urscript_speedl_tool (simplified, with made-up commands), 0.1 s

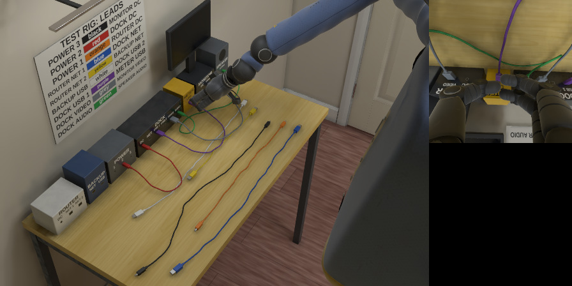R -48 1299 1570, -56 76 35, -54 -1 -84, 0, tips 0 -11 159, 15 8 160, -15 9 160. Base. Camera 1370, 0 69 72, 100 0 0

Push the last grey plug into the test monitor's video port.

speedl(in_tool([0.000, 0.000, 0.000, 0.00, 0.00, 0.00]), a=5)
rq_move(255)
set_thumb([0.000, 0.018, -0.021])
set_index([0.000, -0.023, -0.011])
set_middle([0.000, -0.023, -0.010])
set_base([0.000, 0.000, 0.00])
